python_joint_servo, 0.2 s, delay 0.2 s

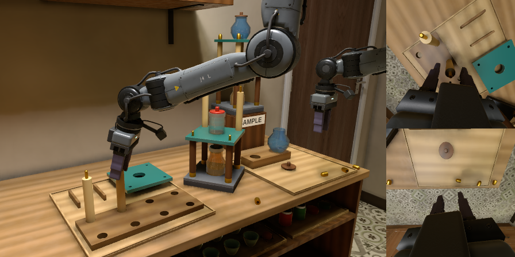R joints -30 7 -8 110 -13 -80 13, 240 -210 1001, 0 0 -100, 18 -98 0, 36. L joints -2 -2 32 78 10 -61 10, 370 485 948, 17 20 -97, 77 -63 0, 50. Torso joints 769. Base. Camera -411 743 1292, 81 -52 -27, -54 -84 1
right.servo_j([-0.520, 0.130, -0.137, 1.927, -0.222, -1.388, 0.225])
right.gripper.move(0.036)
left.servo_j([-0.041, -0.028, 0.554, 1.364, 0.175, -1.059, 0.167])
left.gripper.move(0.050)
torso.move(0.769)
base.move(0.000, 0.000, 0.000)

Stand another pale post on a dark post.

left.servo_j([-0.029, -0.024, 0.561, 1.319, 0.165, -1.023, 0.170])
